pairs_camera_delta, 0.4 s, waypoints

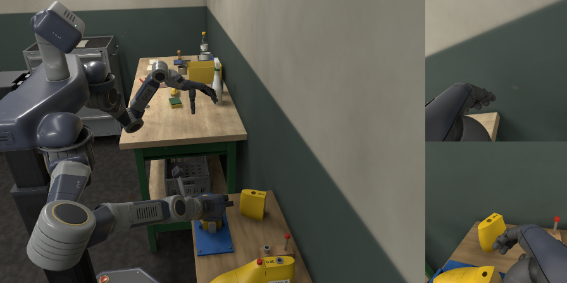R -4 200 1036, -4 27 96, 99 -12 7, 70, tips 15 4 124, 24 89 125, 7 89 125, -10 39 65, -22 39 59. L -35 -155 1399, 36 85 39, -81 49 -32, 96, tips 15 12 123, 21 -106 124, 4 -106 125, -13 -107 122, -28 -104 102. Base. Camera 823, -2 -86 -51

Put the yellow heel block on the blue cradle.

R: position x=+0 y=-3 z=-5 rotation rx=+0.1 ry=-0.1 rz=+0.0 grip=-1 thumb thumb_x=+0 thumb_y=+1 thumb_z=+0 index index_x=+0 index_y=+1 index_z=+0 middle middle_x=+0 middle_y=+0 middle_z=+0 ring ring_x=+0 ring_y=+1 ring_z=+0 little little_x=+0 little_y=+0 little_z=+0 | L: position x=+0 y=+0 z=+0 | base forward=+0 left=+0 turn_left=+0.0
